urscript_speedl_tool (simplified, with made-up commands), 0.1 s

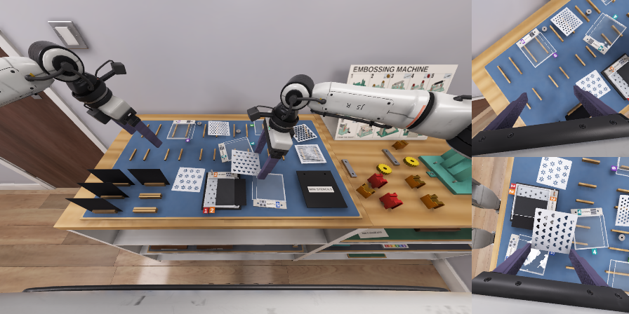R 83 427 333, -20 98 1, -1 -1 100, 99. L -314 366 398, 13 97 22, 87 0 -50, 120. Base. Head 0 50. Camera 1355, 0 77 64, 100 0 0

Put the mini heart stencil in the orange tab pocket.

right: speedl(in_tool([-0.013, -0.061, -0.014, 0.01, -0.26, 0.00]), a=5)
right: rq_move(65)
left: speedl(in_tool([0.000, 0.000, 0.000, 0.00, 0.00, 0.00]), a=5)
left: rq_move(15)
set_base([0.000, 0.000, 0.00])
set_head([0.00, 0.00])
